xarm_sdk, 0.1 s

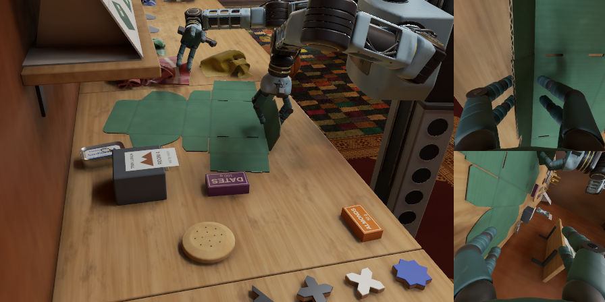R 599 -213 934, 1 98 -21, -41 19 89, 100, tips 19 -58 131, 19 58 131, -19 58 131, -19 -58 131. L 361 61 840, 10 0 -99, 99 -1 10, 32, tips 19 20 131, 19 -28 131, -19 -28 131, -19 25 131. Base. Camera 520 1129 1396, -3 -85 -53, -100 2 3
right.set_servo_cartesian([599.3, -212.9, 934.2, 103.1, 24.1, -175.4])
right.set_gripper_position(759)
right.move_thumb(18.6, -57.9, 130.8)
right.move_index(18.6, 58.1, 131.0)
right.move_middle(-18.6, 57.6, 131.1)
right.move_ring(-18.6, -57.9, 131.3)
left.set_servo_cartesian([360.6, 60.8, 839.7, 174.2, 0.0, 89.7])
left.set_gripper_position(243)
left.move_thumb(18.5, 20.1, 131.0)
left.move_index(18.6, -28.1, 131.1)
left.move_middle(-18.6, -28.1, 131.1)
left.move_ring(-18.6, 24.9, 131.0)
base.move(0.0, 0.0, 0.0)

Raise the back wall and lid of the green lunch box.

right.set_servo_cartesian([600.3, -212.4, 933.7, 102.9, 24.0, -175.4])
right.move_thumb(18.6, -58.2, 131.0)
right.move_index(18.6, 57.8, 131.0)
right.move_middle(-18.6, 57.8, 131.0)
right.move_ring(-18.6, -58.2, 131.2)
left.set_servo_cartesian([360.8, 60.8, 839.4, 174.3, 0.0, 89.7])
left.set_gripper_position(176)
left.move_thumb(18.5, 15.1, 131.0)
left.move_index(18.6, -23.1, 131.1)
left.move_middle(-18.6, -23.1, 131.1)
left.move_ring(-18.6, 19.9, 131.0)
base.move(0.1, 0.0, 0.0)
